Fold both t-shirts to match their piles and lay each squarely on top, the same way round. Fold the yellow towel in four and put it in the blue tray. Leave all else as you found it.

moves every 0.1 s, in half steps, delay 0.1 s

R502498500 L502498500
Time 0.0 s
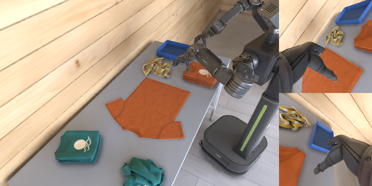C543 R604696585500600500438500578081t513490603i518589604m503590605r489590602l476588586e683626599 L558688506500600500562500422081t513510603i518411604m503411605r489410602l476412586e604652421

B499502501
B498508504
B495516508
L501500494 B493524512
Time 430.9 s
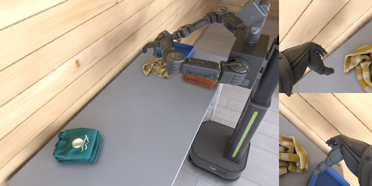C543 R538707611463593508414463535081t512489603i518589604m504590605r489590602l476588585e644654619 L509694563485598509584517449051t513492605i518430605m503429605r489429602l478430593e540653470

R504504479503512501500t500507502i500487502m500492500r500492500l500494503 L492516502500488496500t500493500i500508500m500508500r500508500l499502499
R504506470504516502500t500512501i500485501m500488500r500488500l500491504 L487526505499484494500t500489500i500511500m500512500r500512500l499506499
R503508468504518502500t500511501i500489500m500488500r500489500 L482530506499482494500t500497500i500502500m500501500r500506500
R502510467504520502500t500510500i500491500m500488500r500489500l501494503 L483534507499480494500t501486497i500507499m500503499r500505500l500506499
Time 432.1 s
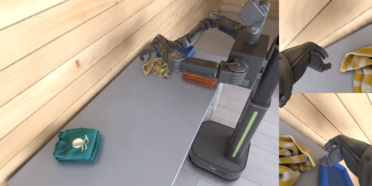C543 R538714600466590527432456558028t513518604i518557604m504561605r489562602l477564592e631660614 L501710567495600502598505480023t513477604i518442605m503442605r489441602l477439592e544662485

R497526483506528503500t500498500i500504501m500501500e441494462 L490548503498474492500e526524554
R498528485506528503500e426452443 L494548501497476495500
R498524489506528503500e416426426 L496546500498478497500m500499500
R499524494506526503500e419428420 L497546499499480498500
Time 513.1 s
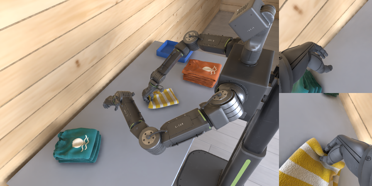C543 R504740487517598504403518481005t512524604i518541605m505542606r489540603l476540592e572651522 L450713451489599509576514436032t513483604i518438605m504438605r489438602l477436592e506672365

R505506501
R506496503499500503500
R508484502499500505500
R508474502498500508500
R510464501498500508500m500487493
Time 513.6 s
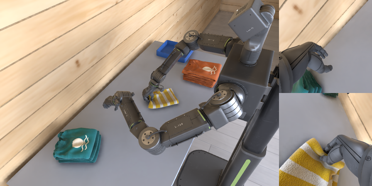C543 R505739487516599503403516481004t512525604i518542605m505542606r489540603l476540592e573650523 L450714451489599509576514436032t513483604i518438605m504438605r489438602l477436592e506672365

R510458501498500508500t505534484
R512456500499500510500
R513456502497500511500i497480489
R515458503497500511500
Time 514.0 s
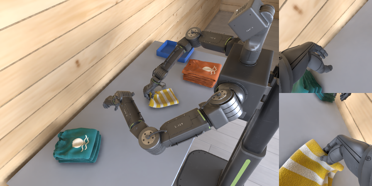C543 R506733487511599502402511481004t511525604i517541605m503541606r489539603l476540592e576647526 L450713451489599509576514436032t513483604i518438605m504438605r489438602l477436592e506672364

R515458503496500509500
R517462502498500508500e523482519
R515464503498500508500t505535484e518484515
R513472502
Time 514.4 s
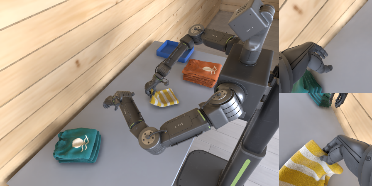C543 R508726488505600501402506481004t511525604i519541605m503542607r489539603l476540592e581645530 L450713451489599509576514436032t513483604i518438605m504438605r489438602l477436592e506672364

hold
hold
hold
hold
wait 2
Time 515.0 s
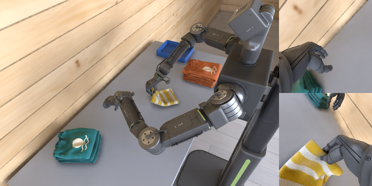C543 R509724488504600500402504481004t511526604i519542605m502542607r489539603l476540592e583643532 L450714451489599509576514436032t513483604i518438605m504438605r489438602l477436592e506672364

R509488499
R515476498
R522464499
R525458499
R528456500
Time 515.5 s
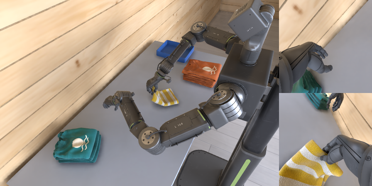C543 R510721488503600501402504481004t511526604i519542605m502542607r489539603l476540592e585642533 L450714451489599509576514436032t513483604i518438605m504438605r489438602l477436592e506672364

R527454503
R528452504
R527450507e526464513
R528448509e529462513
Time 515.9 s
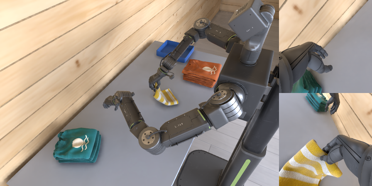C543 R514714488503600501402503481004t511526604i519542605m502542607r489539603l476540592e589637536 L450714451489599509576514436032t513483604i518438605m504438605r489438602l477436592e506672364

R528446512500502500500e527462510
R525444515500508500500
R524442518500514500500
R525440520500516500500
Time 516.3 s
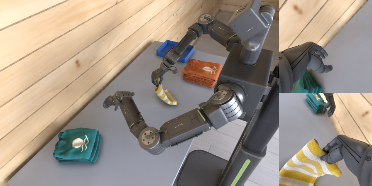C543 R518705490503600501402503482004t511526604i519542605m502542607r489539603l476540592e594631538 L450713451489599509576514436032t513483604i518438605m504438605r489438602l477436592e506673364

R525440523500518500500
R526442524499518498500
R527444526499520498500
R526446529500520500500
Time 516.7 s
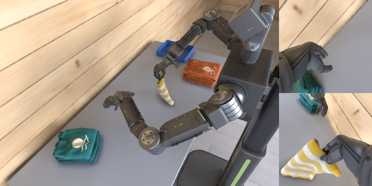C543 R522696494503600500400503492004t511526604i519542605m502542607r489539603l476540592e600627540 L450714451489599509576514436032t513483604i518438605m504438605r489438602l477436592e506673364

R526452529500522500500
R524456533500524500500e533478504
R520460535501526502500
R516462539501526502500
